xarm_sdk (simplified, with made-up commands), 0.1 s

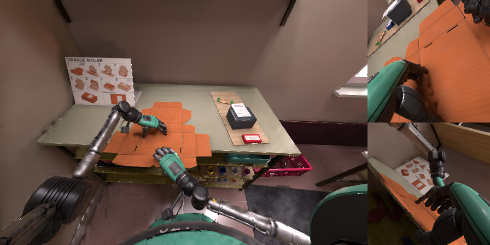R 355 60 49, 59 41 -70, 58 40 71, 47, tips 17 14 125, 21 76 125, 4 76 125, -12 77 122, -28 79 109. L 527 95 17, 2 -2 -100, -8 100 -2, 96, tips 13 13 122, 21 -106 124, 3 -106 126, -13 -107 122, -28 -104 102. Base. Head -7 44. Camera 104 -10 549, 68 -9 -73, -12 -99 1
right.set_servo_cartesian([354.8, 60.0, 48.9, 134.5, -0.1, 124.7])
right.set_gripper_position(419)
right.move_thumb(16.8, 13.8, 124.6)
right.move_index(21.2, 76.0, 125.1)
right.move_middle(4.1, 76.2, 125.1)
right.move_ring(-12.4, 77.0, 121.7)
right.move_little(-27.6, 78.8, 109.4)
left.set_servo_cartesian([527.0, 95.0, 17.0, -178.9, 0.9, -175.4])
left.set_gripper_position(850)
left.move_thumb(13.5, 13.1, 122.5)
left.move_index(21.1, -106.0, 124.1)
left.move_middle(3.0, -105.6, 125.8)
left.move_ring(-12.5, -106.9, 121.6)
left.move_little(-28.1, -104.4, 102.2)
base.move(0.0, 0.0, 0.0)
head.move(-6.9, 43.5)

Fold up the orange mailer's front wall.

right.set_servo_cartesian([380.4, 56.4, 71.9, 136.1, 0.0, 124.7])
right.set_gripper_position(300)
right.move_thumb(14.6, 18.3, 124.1)
right.move_index(20.4, 75.3, 125.2)
right.move_middle(4.1, 76.9, 125.2)
right.move_ring(-12.4, 76.8, 121.7)
right.move_little(-27.1, 78.6, 109.4)
left.set_servo_cartesian([522.8, 97.5, 1.2, -180.7, -0.2, -175.2])
left.move_thumb(15.0, 11.1, 123.3)
left.move_index(21.1, -105.7, 124.2)
left.move_middle(2.4, -107.4, 126.2)
base.move(0.1, 0.1, 0.0)
